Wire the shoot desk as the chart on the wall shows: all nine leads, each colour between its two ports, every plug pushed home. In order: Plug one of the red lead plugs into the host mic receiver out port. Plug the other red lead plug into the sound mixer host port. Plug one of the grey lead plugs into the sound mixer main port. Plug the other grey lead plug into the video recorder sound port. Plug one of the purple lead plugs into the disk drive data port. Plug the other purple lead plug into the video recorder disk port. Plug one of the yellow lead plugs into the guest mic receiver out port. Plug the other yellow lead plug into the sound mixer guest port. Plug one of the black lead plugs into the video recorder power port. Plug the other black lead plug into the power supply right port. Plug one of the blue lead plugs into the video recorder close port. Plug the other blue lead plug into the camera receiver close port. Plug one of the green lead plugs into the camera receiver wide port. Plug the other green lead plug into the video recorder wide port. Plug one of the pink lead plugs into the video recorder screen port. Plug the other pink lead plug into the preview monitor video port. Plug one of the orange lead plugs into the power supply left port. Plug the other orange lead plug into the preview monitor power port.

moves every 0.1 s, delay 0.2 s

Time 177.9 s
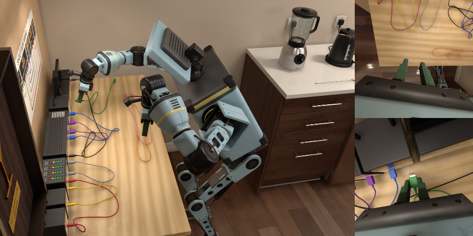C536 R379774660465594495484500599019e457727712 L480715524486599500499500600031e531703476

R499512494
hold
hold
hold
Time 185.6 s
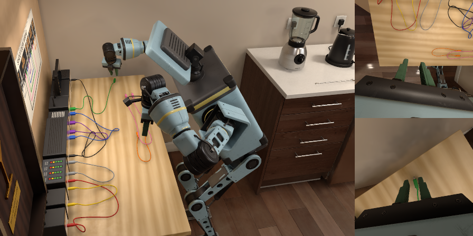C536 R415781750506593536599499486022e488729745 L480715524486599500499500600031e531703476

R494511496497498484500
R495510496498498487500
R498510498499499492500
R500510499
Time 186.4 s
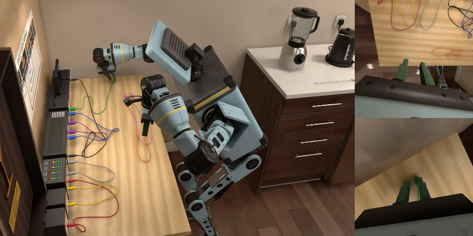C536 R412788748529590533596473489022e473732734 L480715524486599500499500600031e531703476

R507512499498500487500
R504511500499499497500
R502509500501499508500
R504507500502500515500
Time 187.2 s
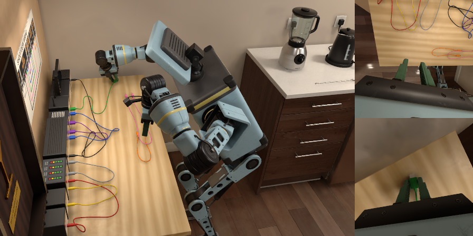C536 R416791748522591535597480489022e480733739 L480715524486599500499500600031e531703476

R503504499501500513500
R502503499500500508500
R502502499
hold
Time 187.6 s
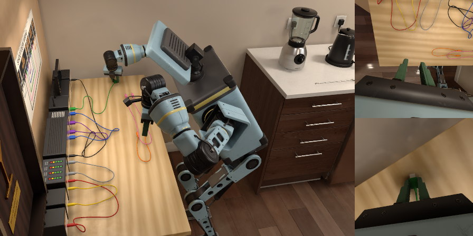C536 R417792748504593536599500490020e488732745 L480715524486599500499500600031e531703476

hold
R501502499500501500490
R501502499500501500490
R500502499500500499490
hold
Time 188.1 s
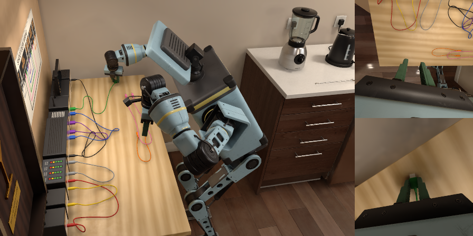C536 R417792747503593536599501489019e490732746 L480715524486599500499500600031e531703476

hold
hold
R500489498500499500500e501494501
R499476495500497500500e501492501
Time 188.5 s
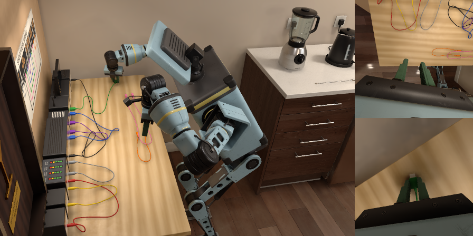C536 R417792747504593536599500489019e489732746 L480715524486599500499500600031e531703476

R498463491500496501500e501491501
R498459486500495500500e497491499
R495465476500491500500
R492477465500487500500
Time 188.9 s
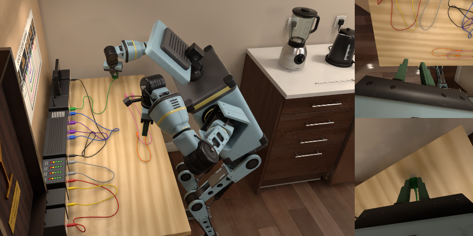C536 R417778743501593536600501495019e489728746 L480715524486599500499500600031e531703476

R490488455501484500500
R489495446500482500500
R488499441500480500500
R488499438500479500500e475499482
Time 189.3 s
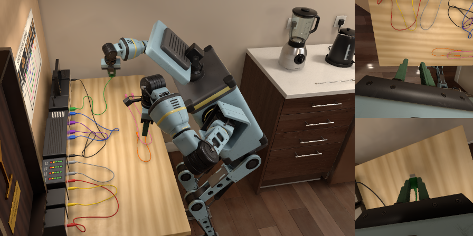C536 R413771724493593536598501518019e484728742 L480715524486599500499500600031e531703476

R488500437500479500500e472498478
R487499436500479500500e472499476
R487499437500479500500e471500472
R487499437500479500500e472500470
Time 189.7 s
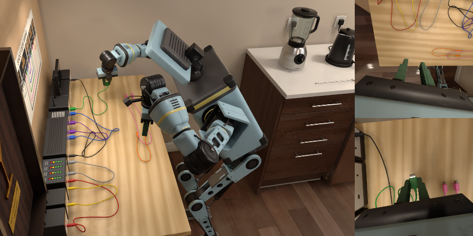C536 R409771701483593533590500544019e476727736 L480715524486599500499500600031e531703476

R488500436500478500500e472500467
R488500436500478501500e474500466
R488498436500479501500e475499463
R488498435500479501500e477498461
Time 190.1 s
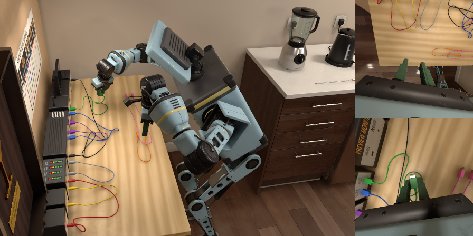C536 R405771673474593527571500570019e464727723 L480715524486599500499500600031e531703476

R488499436500479501500e479499459
R488499436500478500500e482499459
R488499435500478500500e484499456
R488498435499478501500e487498456
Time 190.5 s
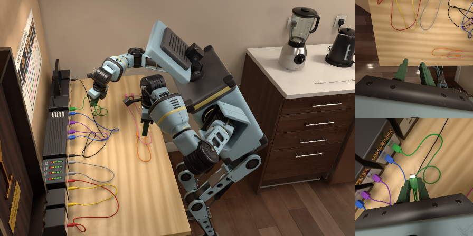C536 R400770644466592518545500589019e455727706 L480715524486599500499500600031e531703476

R489499435499479501500e490498455
R489499436500479501500e492499452
R489499437500479501500e495499451
R490499440499480501500e498499453
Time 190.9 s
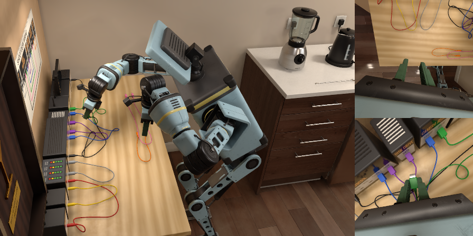C536 R396770616462592506515500599019e449726686 L480715524486599500499500600031e531703476

R492503449499484501500e501502459
R493510460499487501500e502505466
R494515472499491501500
R496518481500495500500
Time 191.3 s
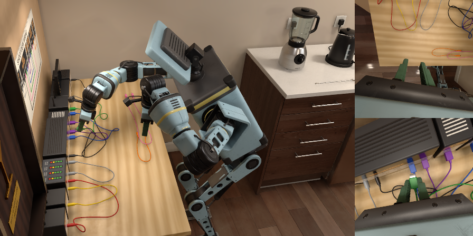C536 R393771590461592494485500599019e449727662 L480715524486599500499500600031e531703476

R497520487500497500500
R498519490
R499512495499499500500
R500504499500499500500
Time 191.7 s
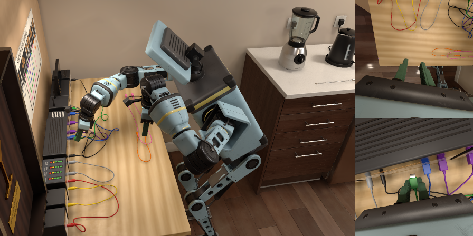C536 R392779583461592492479500598019e451731655 L480715524486599500499500600031e531703476

hold
R500499500
hold
R498501500
R497503501500500501500
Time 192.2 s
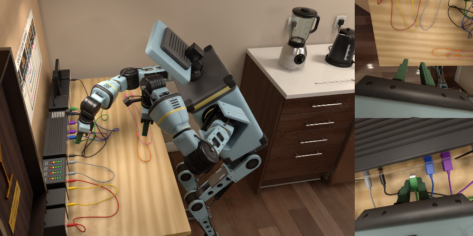C536 R392780583461592491479500598019e451731654 L480715524486599500499500600031e531703476

R496505501
R496505500500501501500
R496503499
R495501499
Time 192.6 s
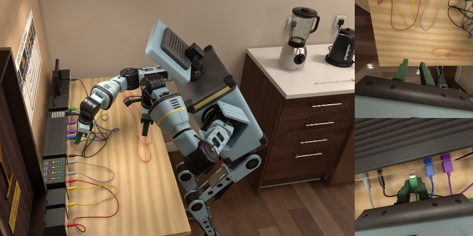C536 R391781583461592492479500598019e451732654 L480715524486599500499500600031e531703476

R495501499
R495502499
R495501499
R495500499
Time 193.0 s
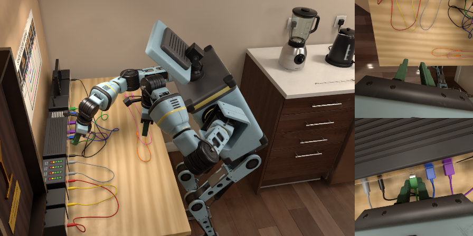C536 R388783583460591492479500598019e452732652 L480715524486599500499500600031e531703476

R495500499
R494499499
R493498499
R492498499
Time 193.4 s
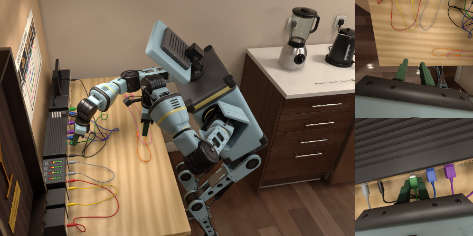C536 R387783582461592492479500598019e453733649 L480715524486599500499500600031e531703476

R491498499
R490498498
R490498499
R489498498499500503500
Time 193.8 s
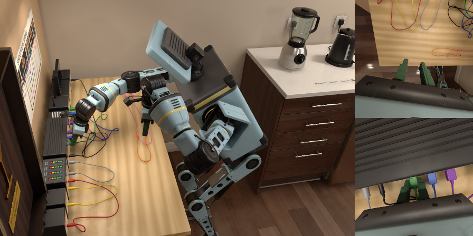C536 R385783582462592492479500598019e453732646 L480715524486599500499500600031e531703476

hold
hold
R495499500
R500499501
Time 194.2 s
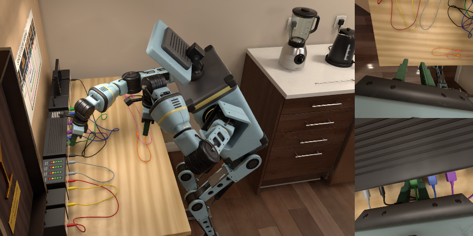C536 R385783582463593493479499598019e454732645 L481715524486599500499500600031e531703476

R501499501
R501499500
hold
hold
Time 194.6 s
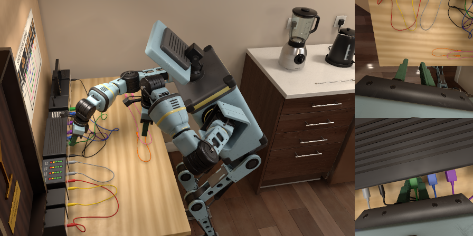C536 R385783582460591492479500598019e452733649 L480715524486599500499500600031e531703476

R501499500500500500514
R501499500500500500512
hold
hold
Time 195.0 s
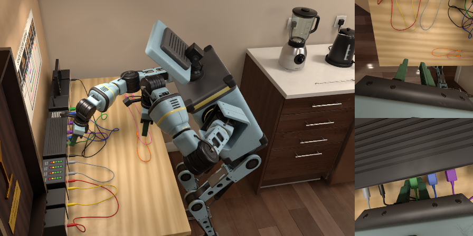C536 R386783582460591491479500598027e453733649 L480715524486599500499500600031e531703476

hold
hold
R500498501
R501488504500501500500
R504476509500503500500e496486513
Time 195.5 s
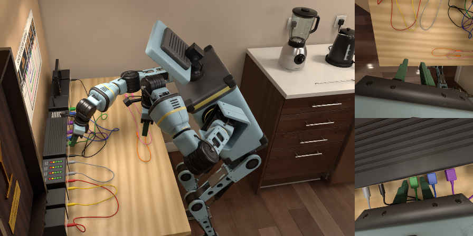C536 R386783582460591492479500598031e453733649 L480715524486599500499500600031e531703476

R509470518500507500500e494482523
R513472529500510500503e494484535
R518482540500514500500
R522493549500517500500
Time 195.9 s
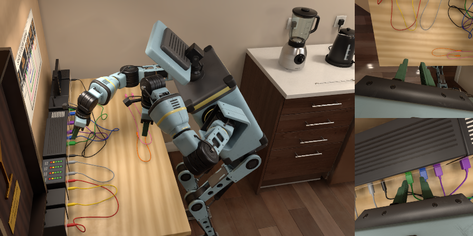C536 R388773588459591494486500599032e451728655 L480715524486599500499500600031e531703476

R525499555500520500500
R527500560500522500500e503500552
R529500562501522500500e506499550
R529501563501522500500e509501548
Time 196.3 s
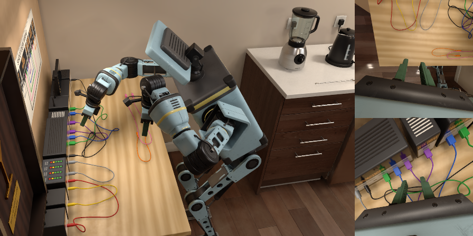C536 R397769609458591505512501599034e448726675 L480715524486599500499500600031e531703476

R529502562501523500500e512503546
R530501563501523500500e516502548
R530500562501523500500e519497547
R530500562501523500500e522492546
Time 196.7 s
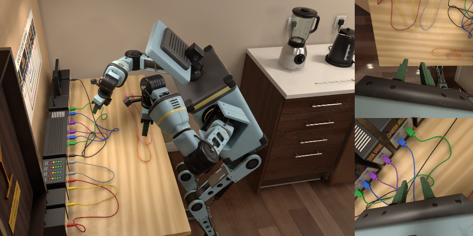C536 R410769640461590520547501588034e453727702 L480715524486599500499500600031e531703476

R530500561501523500500e525486544
R531501562501523500500e529487543
R531500561501522500500e532496542
R531501561501522500500e535503540
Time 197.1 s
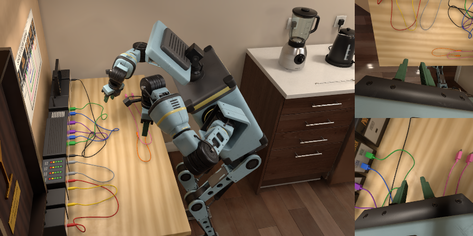C536 R421769663468589531571501571034e460723717 L480715524486599500499500600031e531703476

R528503556501521499500e535505536
R525505550501519500500e534503530
R521513540501515500500
R515519530500510500500
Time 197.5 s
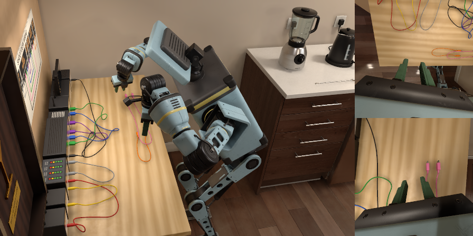C536 R433770688479589540589501545034e474723735 L480715524486599500499500600031e531703476

R510523521500506499500
R507521513500504499500
R503513506500502500500
hold
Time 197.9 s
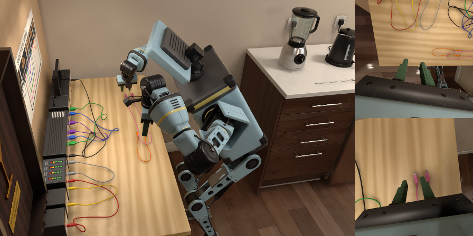C536 R438778701485589543594500533034e485726743 L480715524486599500499500600031e531703476

R500500500
hold
R500501500500500501488
R501504501499500505500
R503507502497500510500
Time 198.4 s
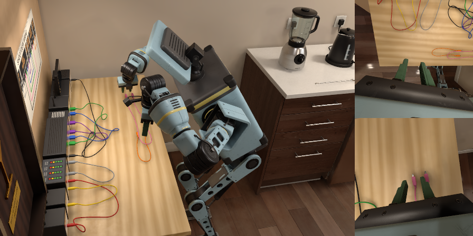C536 R439780701485589543595501532027e486727744 L480715524486599500499500600031e531703476

R505509503495500515500
R505510503495500516500
R504510502496500512500
R502510500498500507500
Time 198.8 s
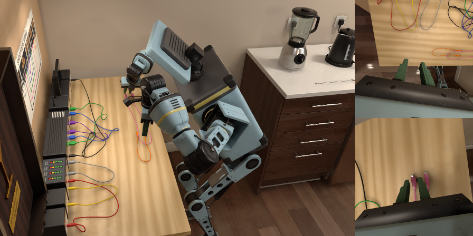C536 R440783703470587538593518531022e492728748 L480715524486599500499500600031e531703476

R501510500499500503500
R499510500499500502500
R497507499498500506500
R494507499497500510500
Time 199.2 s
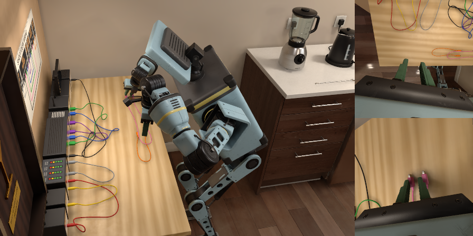C536 R441787703461585535591529530022e498729750 L480715524486599500499500600031e531703476

R493509499496500511500
R494511499496500510500
R496510500499500500500
R498509500503500489500
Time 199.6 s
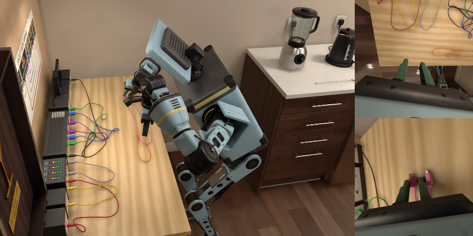C536 R438789702446579531584546528024e501729752 L480715524486599500499500600031e531703476

R497506500505500483500
R497506500505500482500
R497505500505500482497e474499487
R497505500505500483500e474497486
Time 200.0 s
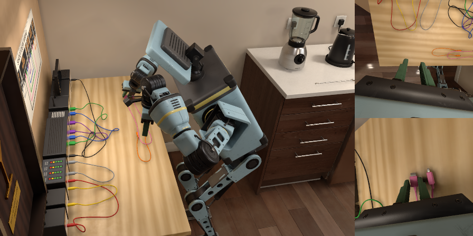C536 R437790701460585535591530530022e496730750 L480715524486599500499500600031e531703476

R497504499505500485500
R498503499504500487500
R499502499502500492500
hold
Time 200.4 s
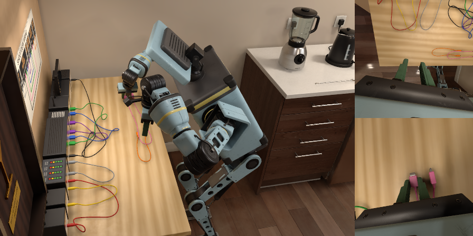C536 R437791701481589542595505531020e486729744 L480715524486599500499500600031e531703476

hold
R500501500500499500490
R500501500500500500490
R500501500500500500490
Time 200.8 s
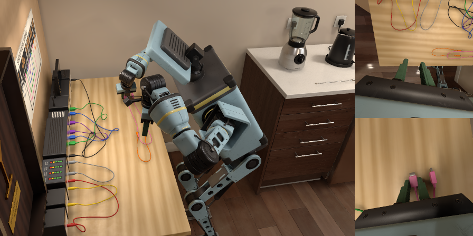C536 R436791701485589543595501531020e483729742 L480715524486599500499500600031e531703476

hold
hold
hold
R499488498500499499500
R497473495500498499500
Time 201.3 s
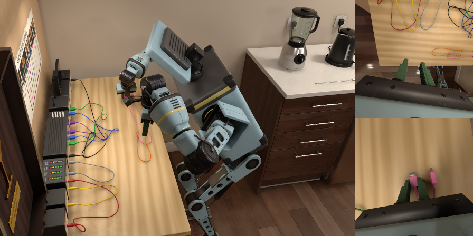C536 R436791701485589544595501531019e483729742 L480715524486599500499500600031e531703476

R495461489500496500500
R494458484500493500500
R490467473500490500500
R485479462500487500500e472489477
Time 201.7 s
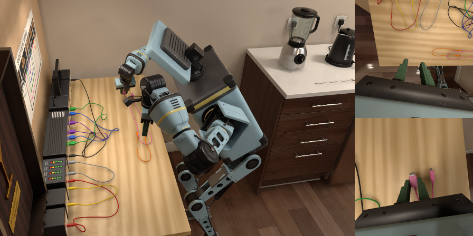C536 R435777696483589542593500538019e481726741 L480715524486599500499500600031e531703476

R480490450500483500500e466492470
R478496442500480500500e464494464
R477499437500479500500e464496459
R476499436500479500500e467497457
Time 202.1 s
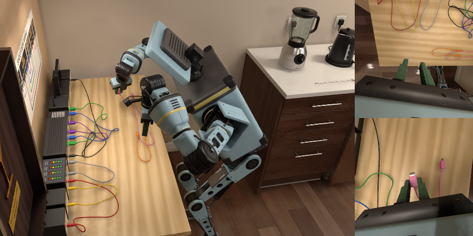C536 R429771679475589538583500556019e472723732 L480715524486599500499500600031e531703476

R476499435499478501500e471497455
R476498434499478501500e475497455
R476498434500478500500e478497453
R476499434500478500500e481499451
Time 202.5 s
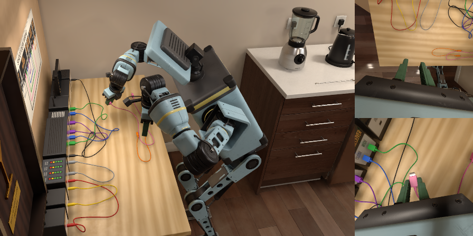C536 R419771651464589528561500579019e458721713 L480715524486599500499500600031e531703476

R476499434499478501500e485500452
R477498434499478501500e489499453
R477497434499478501500e492499452
R477498434499478500500e495499450
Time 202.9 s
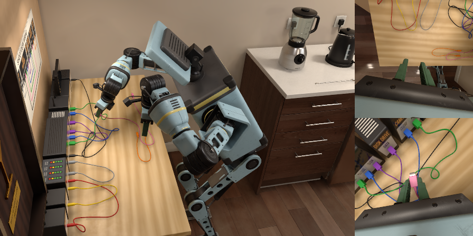C536 R410770622457589515533500595019e450721691 L480715524486599500499500600031e531703476

R477500435499478500500
R477499438499479501500
R481504446499482501500
R484508456499486501500
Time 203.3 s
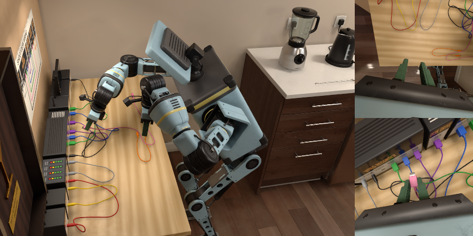C536 R401769590455589499497500600019e449721664 L480715524486599500499500600031e531703476

R488514468500490501500
R491518479500493501500
R494521486500496501500e504509485
R495520491499498500500
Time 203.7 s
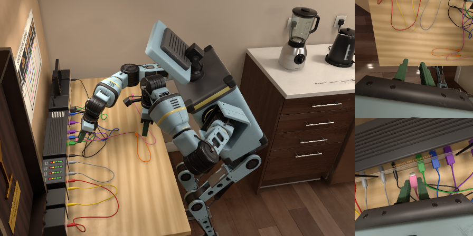C536 R397774575455589492482500598019e452724651 L480715524486599500499500600031e531703476

R498512495
hold
R500500500
hold
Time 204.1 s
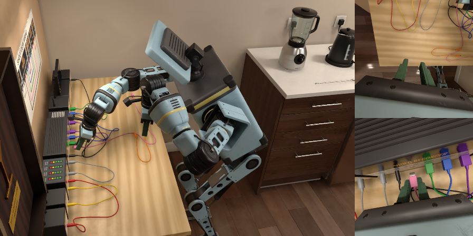C536 R395780572455589490479501598019e453728647 L480715524486599500499500600031e531703476

hold
R498502500
R497503500500500501500
R496504501
R496504501
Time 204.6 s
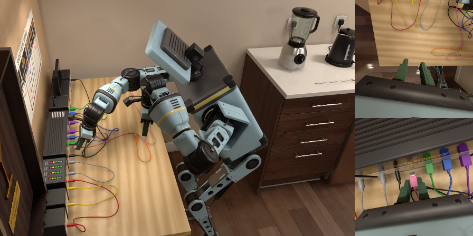C536 R394781572455589490479501598019e453729646 L480715524486599500499500600031e531703476

R495503500
R495501499
R494501499
R494501499
